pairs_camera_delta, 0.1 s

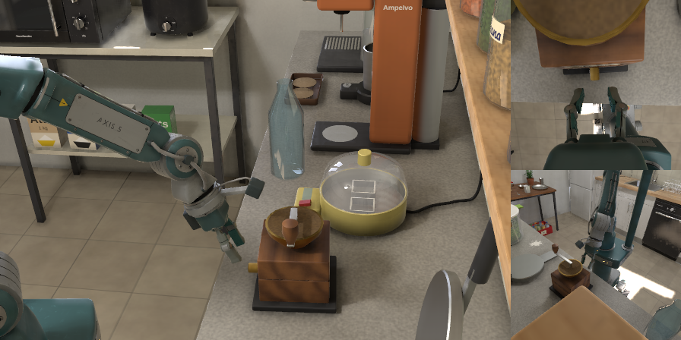R -32 133 1129, 47 77 43, -11 54 -84, 35. Base. Camera 783, -5 -85 -52

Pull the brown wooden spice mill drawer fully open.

position x=+13 y=+19 z=+10 rotation rx=+0.0 ry=+0.2 rz=-0.4 grip=-4 | base forward=+0 left=+0 turn_left=+0.0
